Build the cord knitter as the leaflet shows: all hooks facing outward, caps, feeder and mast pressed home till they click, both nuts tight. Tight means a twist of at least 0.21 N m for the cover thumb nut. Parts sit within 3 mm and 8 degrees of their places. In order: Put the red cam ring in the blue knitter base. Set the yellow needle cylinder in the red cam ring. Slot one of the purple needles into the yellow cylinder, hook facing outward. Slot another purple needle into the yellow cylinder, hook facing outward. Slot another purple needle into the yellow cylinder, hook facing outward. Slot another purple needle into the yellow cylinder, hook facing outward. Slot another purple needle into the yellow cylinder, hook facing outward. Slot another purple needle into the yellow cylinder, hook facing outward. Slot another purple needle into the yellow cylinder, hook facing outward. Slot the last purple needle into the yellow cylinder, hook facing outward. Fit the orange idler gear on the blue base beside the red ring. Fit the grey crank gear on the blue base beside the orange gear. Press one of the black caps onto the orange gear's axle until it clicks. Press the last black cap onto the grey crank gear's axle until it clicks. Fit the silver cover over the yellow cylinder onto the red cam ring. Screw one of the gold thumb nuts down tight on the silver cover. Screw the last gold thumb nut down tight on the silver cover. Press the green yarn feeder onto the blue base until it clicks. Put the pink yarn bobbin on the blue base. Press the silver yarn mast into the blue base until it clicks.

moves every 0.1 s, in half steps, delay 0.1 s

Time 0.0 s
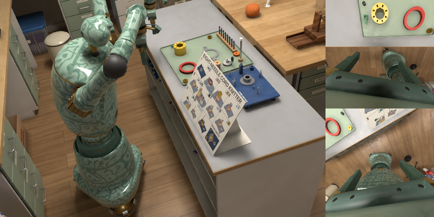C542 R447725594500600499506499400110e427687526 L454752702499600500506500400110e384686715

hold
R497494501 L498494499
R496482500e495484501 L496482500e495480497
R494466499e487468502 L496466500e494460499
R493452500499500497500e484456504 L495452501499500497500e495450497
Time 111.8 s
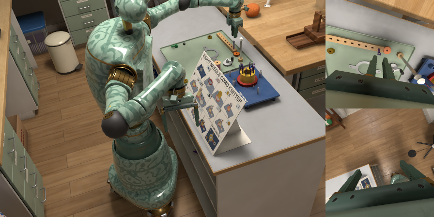C542 R486737484505591458401500488110e431698457 L569779698500600500532500405017e497720709

L500500500
hold
hold
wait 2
L497520501501500503500
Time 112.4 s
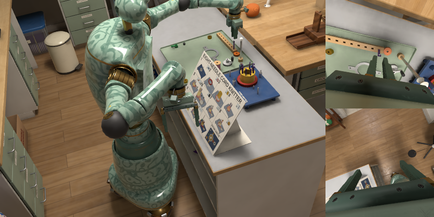C542 R486737484505591458401500488110e431698457 L569780698500600500532500405017e497720709

L497542501
L500542500502500501500
L500532500
L497518501
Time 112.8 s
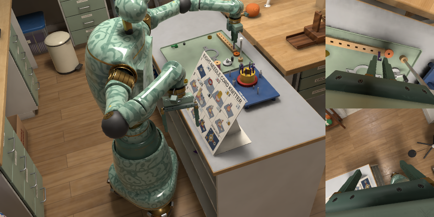C542 R486737484505591458401500488110e431698457 L569788699498600501532502405017e499723707

hold
hold
L500498500
L500498500500500500492
hold
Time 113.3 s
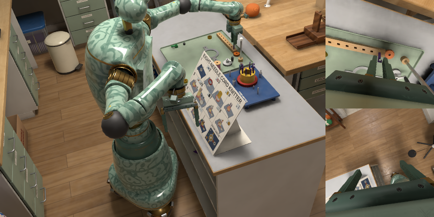C542 R486737484505591458401500488110e431698457 L569789699498600501532502405015e498723707

hold
hold
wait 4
L500476500500500500495
L498452499500502500500
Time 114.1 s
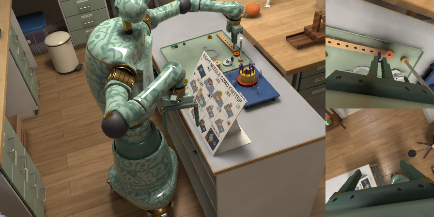C542 R486737484505591458401500488110e431698457 L569787699498600501532502405011e498723707

L489446487500512500500
L479450472500526500500
L468452451500546500500
L460454433499566502500
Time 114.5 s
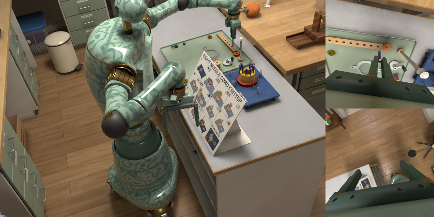C542 R486737484505591458401500488110e431698457 L565776692500600502512502401011e495718711

L459458428499576502500
L464464431499578502500e498484503
L471470435500580500500
L474472437500580500500
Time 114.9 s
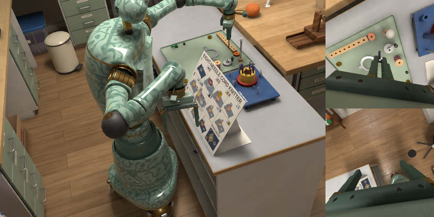C542 R486737484505591458401500488110e431698457 L557768677501600502454502411011e494716712

L478474439499578502500
L482474439499580502500
L485476438500580500500
L488476440500578500500
